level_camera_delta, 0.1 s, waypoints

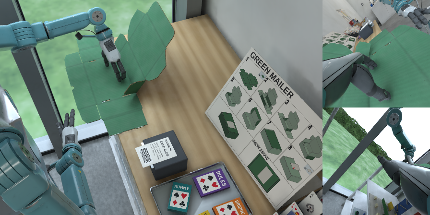R -335 1161 754, -6 90 44, -12 -44 89, 28, tips 55 104 75, 26 140 101, 5 153 102. L -195 1071 1021, 1 100 -1, -59 1 80, 84, tips 16 3 124, 21 -96 126, 5 -96 125. Base. Camera 1908, 0 79 62, 100 1 0

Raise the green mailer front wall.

R504509536495500499499t500500500i501503496m501501499 L498508501501498502498t500498501i500501500m499501501 B500500500
